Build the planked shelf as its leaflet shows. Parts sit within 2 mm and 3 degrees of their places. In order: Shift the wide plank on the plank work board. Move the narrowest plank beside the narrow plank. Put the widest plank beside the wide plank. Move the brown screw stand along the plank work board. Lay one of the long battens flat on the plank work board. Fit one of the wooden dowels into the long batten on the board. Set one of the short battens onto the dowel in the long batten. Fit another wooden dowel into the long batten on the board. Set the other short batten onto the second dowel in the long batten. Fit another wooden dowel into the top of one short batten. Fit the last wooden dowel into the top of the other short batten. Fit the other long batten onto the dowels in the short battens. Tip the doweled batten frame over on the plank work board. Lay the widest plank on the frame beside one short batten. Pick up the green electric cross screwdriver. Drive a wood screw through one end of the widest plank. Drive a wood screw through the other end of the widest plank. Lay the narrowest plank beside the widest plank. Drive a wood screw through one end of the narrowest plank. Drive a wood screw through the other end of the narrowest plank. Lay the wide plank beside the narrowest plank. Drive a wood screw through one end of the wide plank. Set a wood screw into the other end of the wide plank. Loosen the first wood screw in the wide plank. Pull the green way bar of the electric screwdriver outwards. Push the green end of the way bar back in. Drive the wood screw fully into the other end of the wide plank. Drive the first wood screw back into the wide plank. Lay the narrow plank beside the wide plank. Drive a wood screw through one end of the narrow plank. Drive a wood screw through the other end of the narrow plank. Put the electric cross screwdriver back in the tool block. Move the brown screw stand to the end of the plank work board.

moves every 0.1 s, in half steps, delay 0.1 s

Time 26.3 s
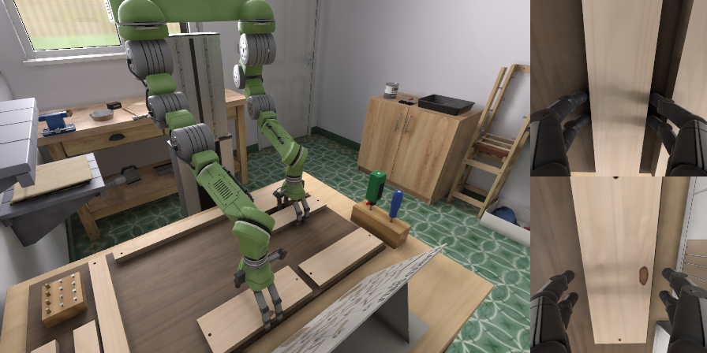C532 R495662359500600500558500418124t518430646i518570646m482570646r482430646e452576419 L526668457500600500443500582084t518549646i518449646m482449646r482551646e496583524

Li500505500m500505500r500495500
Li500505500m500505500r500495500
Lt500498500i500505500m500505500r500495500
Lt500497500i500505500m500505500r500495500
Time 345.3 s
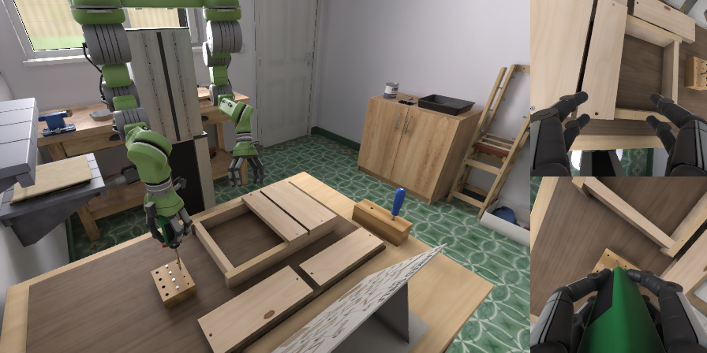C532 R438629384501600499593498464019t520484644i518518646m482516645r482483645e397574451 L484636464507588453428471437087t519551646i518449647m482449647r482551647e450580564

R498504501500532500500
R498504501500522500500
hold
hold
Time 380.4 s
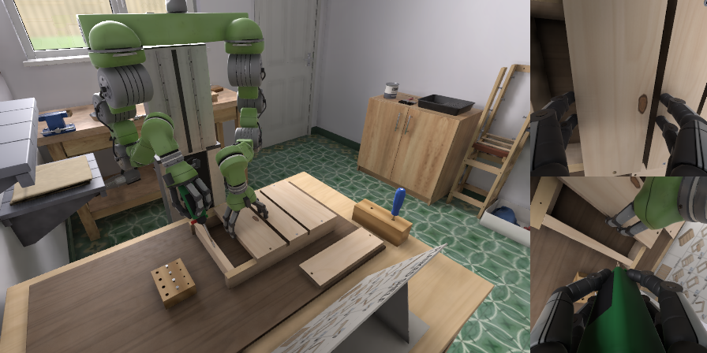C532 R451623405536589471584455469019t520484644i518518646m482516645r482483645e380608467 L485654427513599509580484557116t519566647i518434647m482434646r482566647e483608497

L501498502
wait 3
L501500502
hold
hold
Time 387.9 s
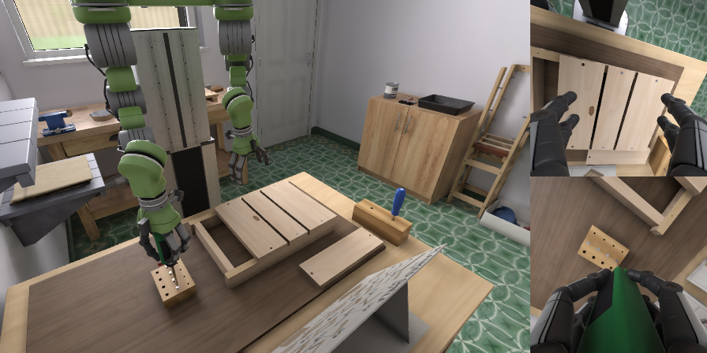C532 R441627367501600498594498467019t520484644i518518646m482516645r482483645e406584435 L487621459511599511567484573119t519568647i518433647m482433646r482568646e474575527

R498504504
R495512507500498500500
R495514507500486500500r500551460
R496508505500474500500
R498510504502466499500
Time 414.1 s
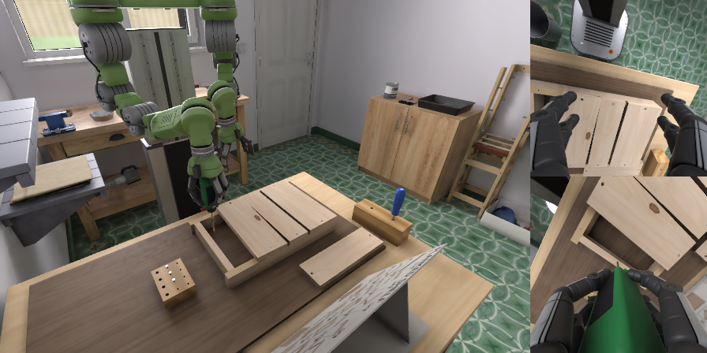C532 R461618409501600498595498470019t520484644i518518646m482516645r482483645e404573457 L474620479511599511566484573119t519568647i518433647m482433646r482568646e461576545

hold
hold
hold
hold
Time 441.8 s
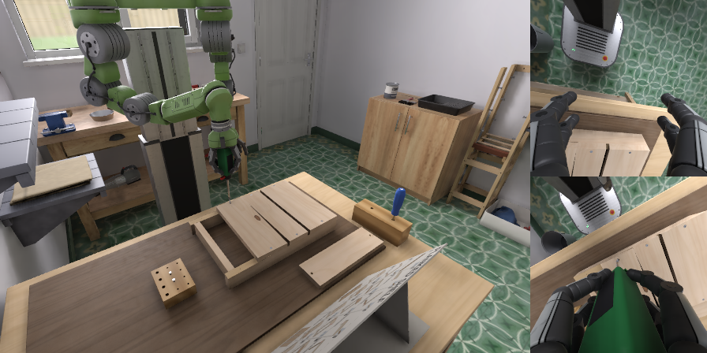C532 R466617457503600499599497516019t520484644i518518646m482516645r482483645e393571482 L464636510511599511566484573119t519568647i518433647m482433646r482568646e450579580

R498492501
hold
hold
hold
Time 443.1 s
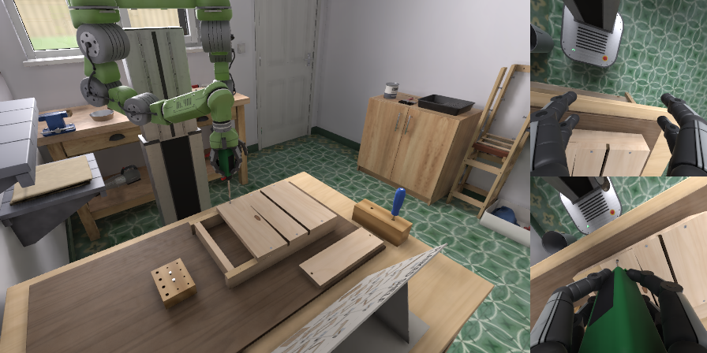C532 R467618457502600499599498516019t520484644i518518646m482516645r482483645e394571482 L464636510511599511566484573119t519568647i518433647m482433646r482568646e450579580

R505494501
R505498501
R503504501
hold
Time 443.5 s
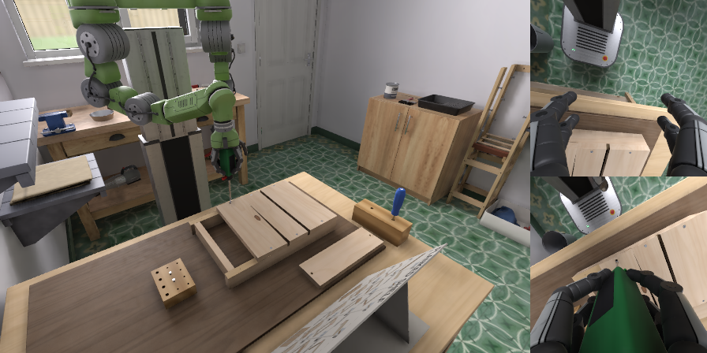C532 R468618457502600499599498516019t520484644i518518646m482516645r482483645e395571482 L464636510511599511566484573119t519568647i518433647m482433646r482568646e450579580

R498504501
hold
hold
hold
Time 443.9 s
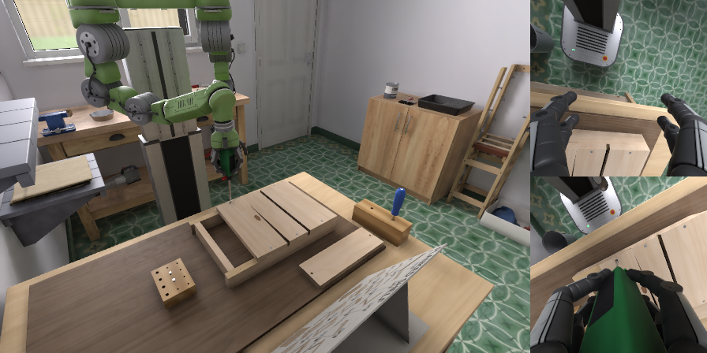C532 R468618457502600499599498516019t520484644i518518646m482516645r482483645e395571482 L464636510511599511566484573119t519568647i518433647m482433646r482568646e450579580

hold
R498508501
R498512501
R498516501
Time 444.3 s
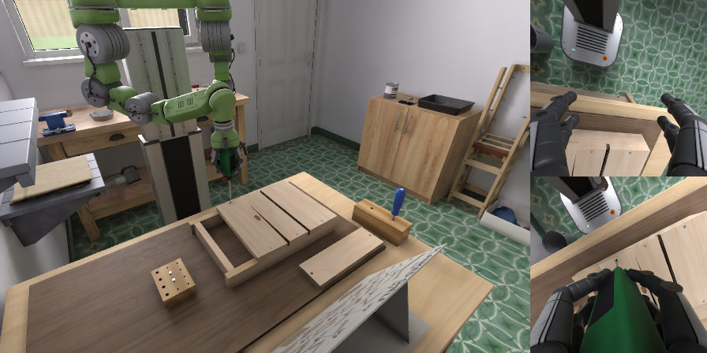C532 R468618457502600499599498516019t520484644i518518646m482516645r482483645e395571482 L464636510511599511566484573119t519568647i518433647m482433646r482568646e450579580

R498520501
hold
R498522501
hold
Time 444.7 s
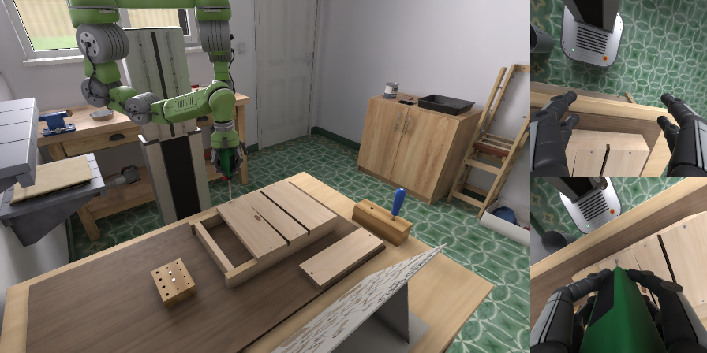C532 R468618457502600499599498517019t520484644i518518646m482516645r482483645e396571482 L464636511511599511566484573119t519568647i518433647m482433646r482568646e450579580

hold
hold
R497524499
hold
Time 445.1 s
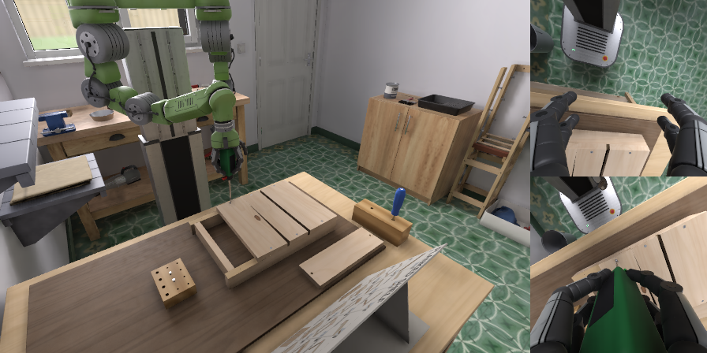C532 R468618457502600499599498517019t520484644i518518646m482516645r482483645e396571482 L464636511511599511566484573119t519568647i518433647m482433646r482568646e450579580

hold
R497522499
hold
hold
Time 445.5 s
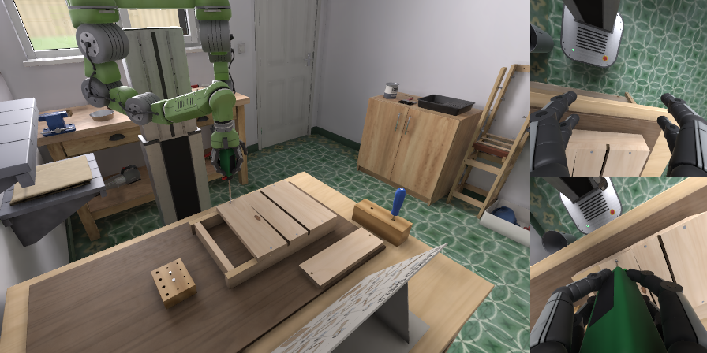C532 R468618457502600499599498517019t520484644i518518646m482516645r482483645e396571482 L464636511511599511566484573119t519568647i518433647m482433646r482568646e450579580

hold
hold
hold
hold
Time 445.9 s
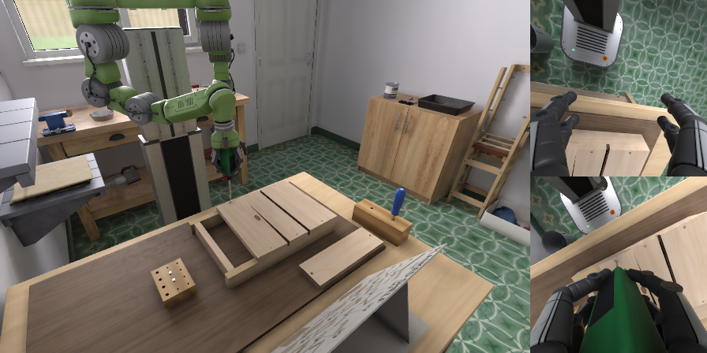C532 R468618457502600499599498517019t520484644i518518646m482516645r482483645e396571482 L464636511511599511566484573119t519568647i518433647m482433646r482568646e450579580

R497512499
R496500498
R497490495
R497482495
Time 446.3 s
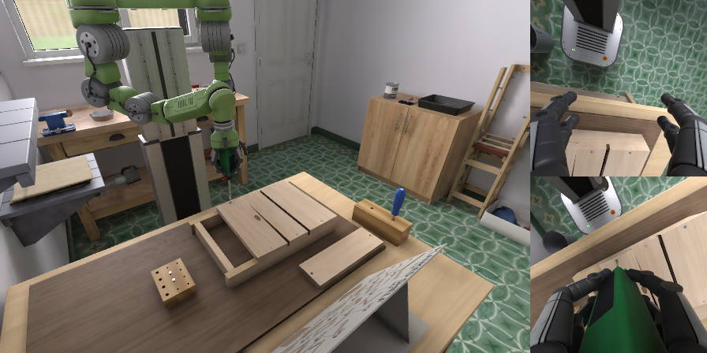C532 R468618457502600499599499517019t520484644i518518646m482516645r482483645e395571482 L464636510511599511566484573119t519568647i518433647m482433646r482568646e450579580

hold
R495490503
hold
hold
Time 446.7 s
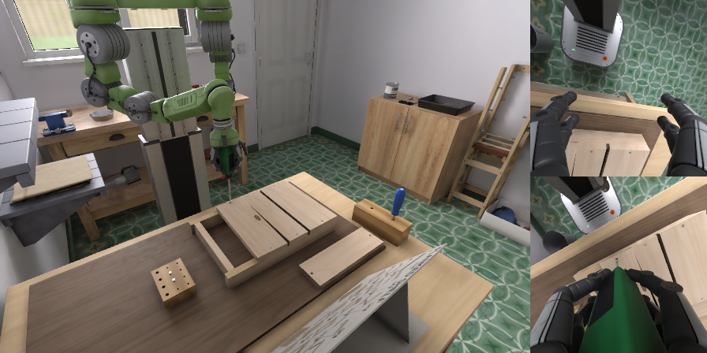C532 R468616457502600499599498516019t520484644i518518646m482516645r482483645e395570482 L464636510511599511566484573119t519568647i518433647m482433646r482568646e450579580

R502504503
R506508506
R505512504
R501512502
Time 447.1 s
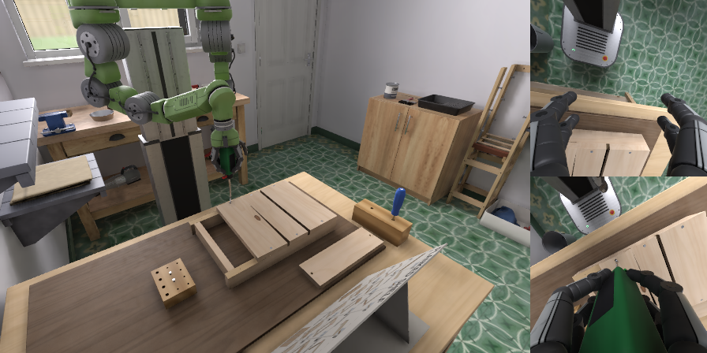C532 R468617457502600499599498516019t520484644i518518646m482516645r482483645e395570482 L464636510511599511566484573119t519568647i518433647m482433646r482568646e450579580

hold
R496512500
hold
hold
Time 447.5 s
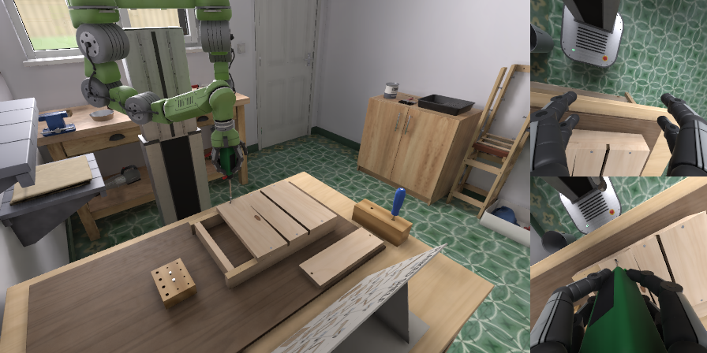C532 R468617457502600499599498516019t520484644i518518646m482516645r482483645e396570482 L464636511511599511566484573119t519568647i518433647m482433646r482568646e450579580

hold
R501506502501500497500
hold
R499510503
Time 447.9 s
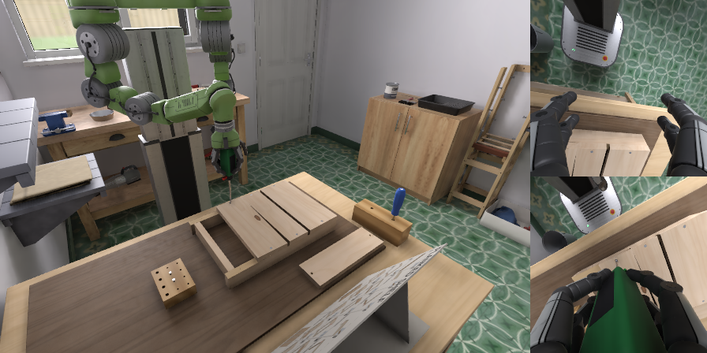C532 R468618457502600499599498517018t520484644i518518646m482516645r482483645e396570482 L464636510511599511566484573119t519568647i518433647m482433646r482568646e450579580

R501514502
R500518500
R500520500
R498522501
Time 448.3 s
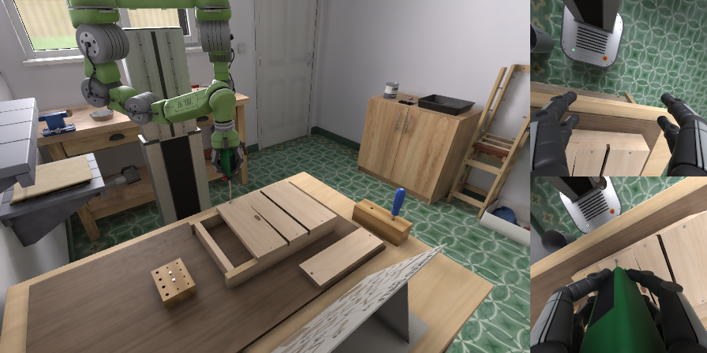C532 R468618457502600499599498517018t520484644i518518646m482516645r482483645e396571482 L464635511511599511566484573119t519568647i518433647m482433646r482568646e450579580

hold
R500524500
hold
R498522501
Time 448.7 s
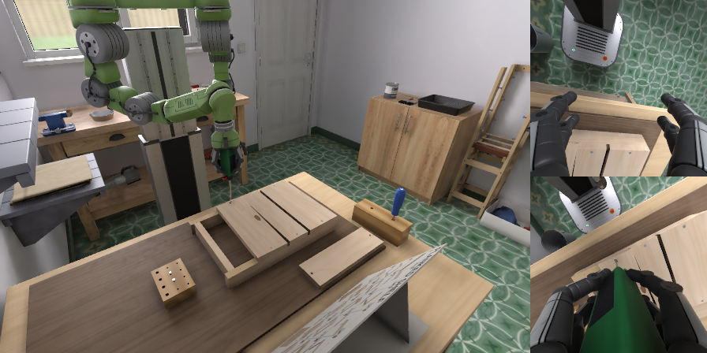C532 R468618457502600498599498517018t520484644i518518646m482516645r482483645e396571482 L464636511511599511566484573119t519568647i518433647m482433646r482568646e450579580

hold
hold
R498524501
hold
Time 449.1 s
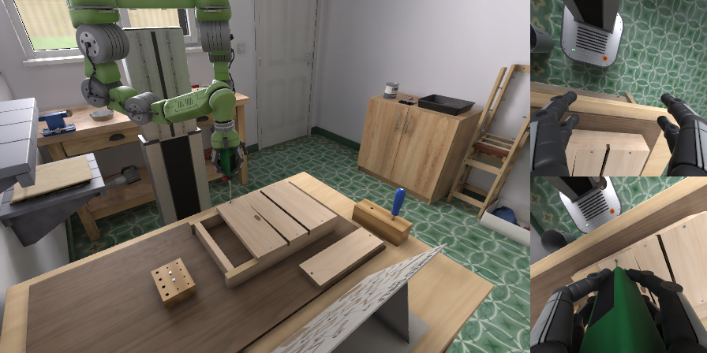C532 R468618457502600498599498517018t520484644i518518646m482516645r482483645e396571482 L464636511511599511566484573119t519568647i518433647m482433646r482568646e450579580

hold
R500522500
hold
hold
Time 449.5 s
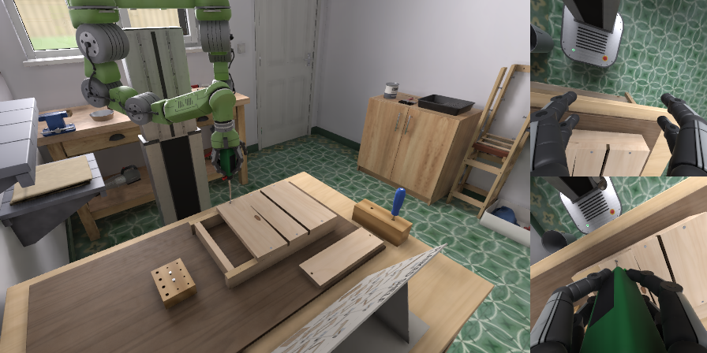C532 R468618458502600499599498517018t520484644i518518646m482516645r482483645e396571482 L464636511511599511566484573119t519568647i518433647m482433646r482568646e450579580

hold
hold
hold
R499510498
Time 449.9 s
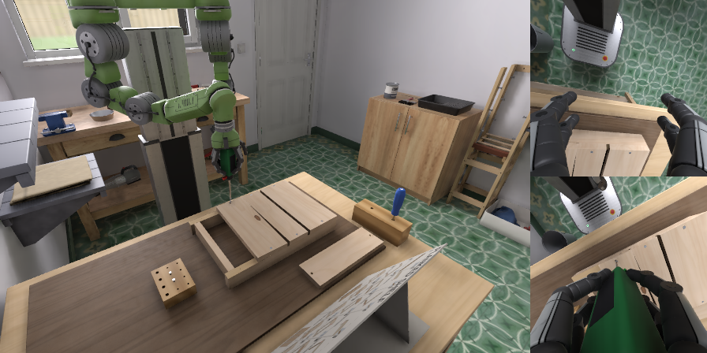C532 R468618458502600499599498517018t520484644i518518646m482516645r482483645e396570482 L464636511511599511566484573119t519568647i518433647m482433646r482568646e450579580

R496500498
R497488495502502496500
R497480495
R496480498
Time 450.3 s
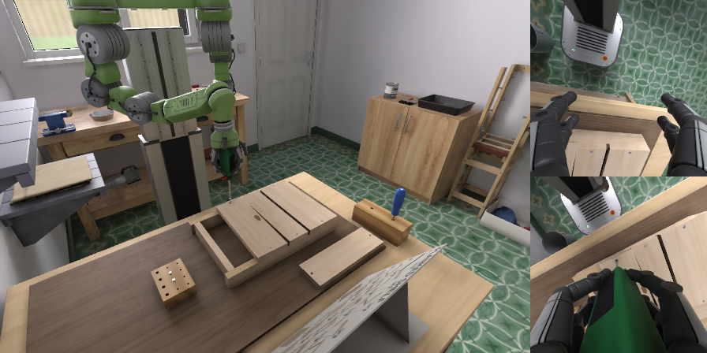C532 R468617457502600500599498516018t520484644i518518646m482516645r482483645e395570482 L464636510511599511566484573119t519568647i518433647m482433646r482568646e450579580

R497490502
hold
hold
R498488501
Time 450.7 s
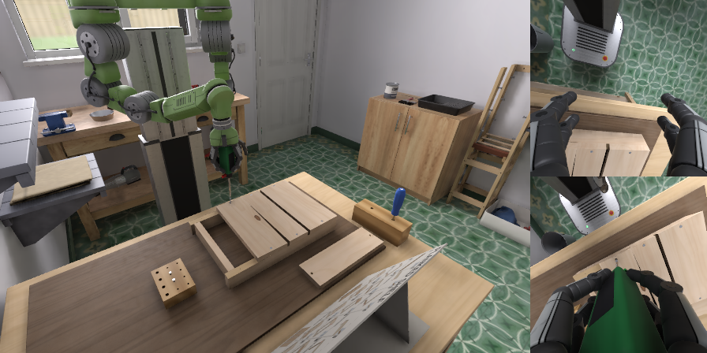C532 R468616457503600500599497516019t520484644i518518646m482516645r482483645e395569482 L464636510511599511566484573119t519568647i518433647m482433646r482568646e450579580

R498478501
R498472501
R497476499
R498484501
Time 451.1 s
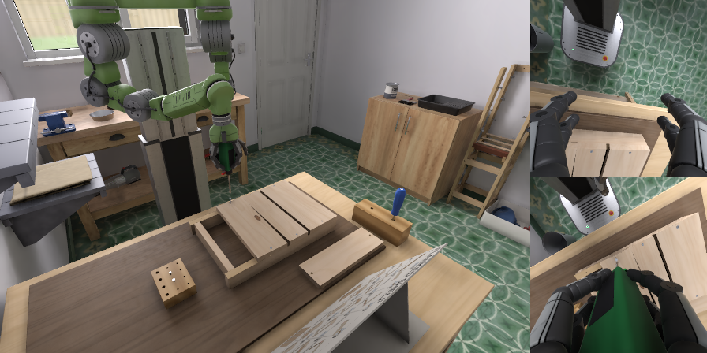C532 R468612457503600500599497516019t520484644i518518646m482516645r482483645e395568482 L464636510511599511566484573119t519568647i518433647m482433646r482568646e450579580

hold
hold
hold
B495500500
B484500500
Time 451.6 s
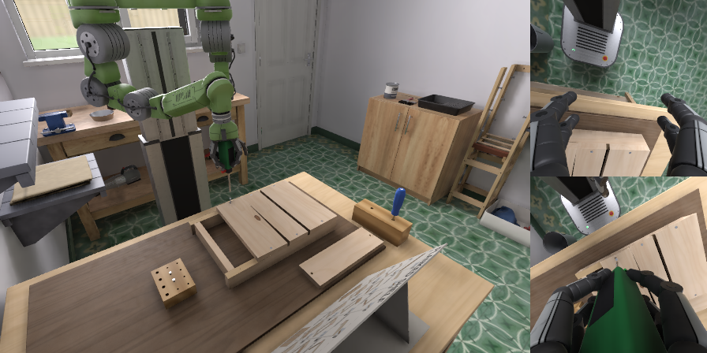C532 R468611457503600500599497516019t520484644i518518646m482516645r482483645e395567482 L464636510511599511566484573119t519568647i518433647m482433646r482568646e450579580

B468500500
B456500500
B453499500
B459499500
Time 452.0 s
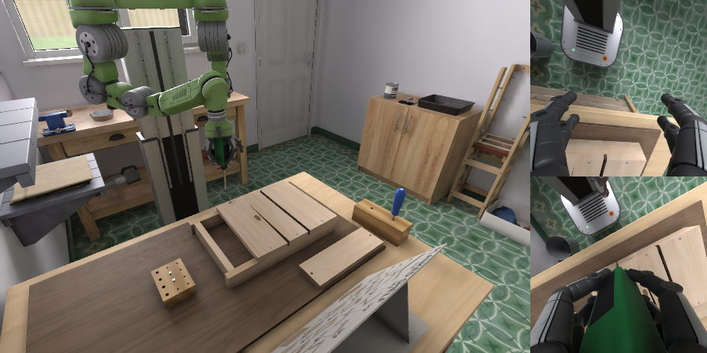C532 R461611467503600500599497516019t520484644i518518646m482516645r482483645e389566491 L457636521511599512566484573119t519568647i518433647m482433646r482568646e445578589

B473500500
hold
hold
hold
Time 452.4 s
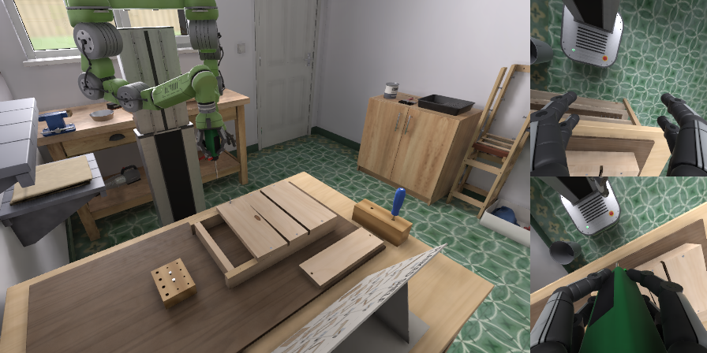C532 R453610478504600499599496516019t520484644i518518646m482516645r482483645e382567500 L449635531512599510566484573119t519568647i518433647m482433646r482568646e437579598

hold
hold
hold
hold
